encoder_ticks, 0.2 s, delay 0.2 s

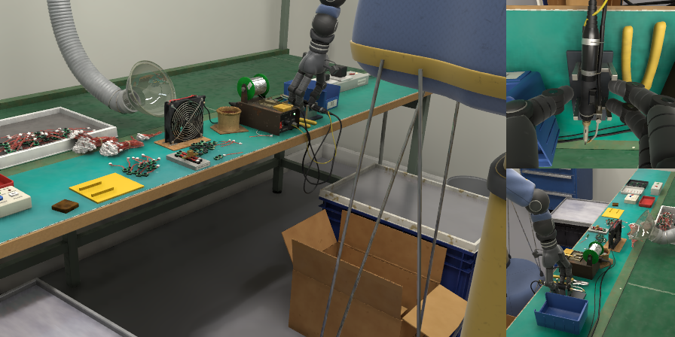R joints 85 56 -122 81 -43 -3 27, 810 -570 52, 20 0 -98, 0 100 0, 47, tips 0 -36 177, 15 34 178, -15 34 178. Torso joints 851. Camera -361 927 574, 63 -68 -37, -72 -69 4
3019,2682,656,2973,1553,2010,2358,47,0,-36,177,15,34,178,-15,34,178,851

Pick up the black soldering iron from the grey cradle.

3019,2682,656,2973,1553,2010,2358,33,0,-27,177,15,27,178,-15,27,178,851
